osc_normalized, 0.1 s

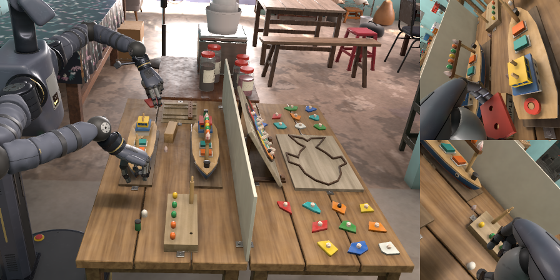R 411 -311 136, 1 0 -100, 98 18 1, 21, tips 15 22 124, 15 72 126, 7 43 74, -10 40 66, -21 40 59. L 464 238 159, 20 11 -97, -40 92 2, 65, tips 15 -8 125, 24 -87 126, 6 -88 125, -10 -43 56, -22 -42 51. Camera 467 -1463 914, 13 87 -48, 99 -11 6

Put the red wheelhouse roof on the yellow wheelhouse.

[0.003, -0.126, -0.051, 0.000, 0.000, 0.000, 0.57, 0.000, 0.000, 0.000, 0.000, 0.000, 0.000, 0.000, 0.000, 0.000, 0.000, 0.000, 0.000, 0.000, 0.000, 0.000, -0.036, -0.086, 0.035, -0.009, 0.017, -0.106, -0.04, 0.000, 0.000, 0.000, 0.000, 0.000, 0.000, 0.000, 0.000, 0.000, 0.000, 0.000, 0.000, 0.000, 0.000, 0.000]
